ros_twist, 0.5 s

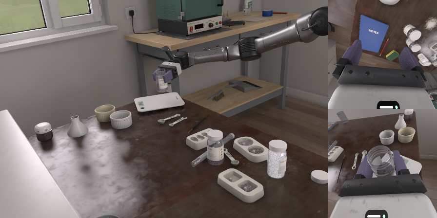R 472 -753 895, 94 27 -21, 27 -96 0, 52. L 615 389 1006, 7 -4 -100, 30 -95 6, 94. Base. Camera 1231 409 1345, -50 -77 -40, -81 58 -9

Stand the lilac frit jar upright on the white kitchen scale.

right_twist: {linear: {x: -0.002, y: -0.007, z: -0.080}, angular: {x: 0.00, y: 0.00, z: -0.02}}
right_gripper: {position: 0.042}
left_twist: {linear: {x: 0.000, y: 0.000, z: 0.000}, angular: {x: 0.00, y: 0.00, z: 0.00}}
left_gripper: {position: 0.094}
cmd_vel: {linear: {x: 0.000, y: 0.000}, angular: {z: 0.000}}
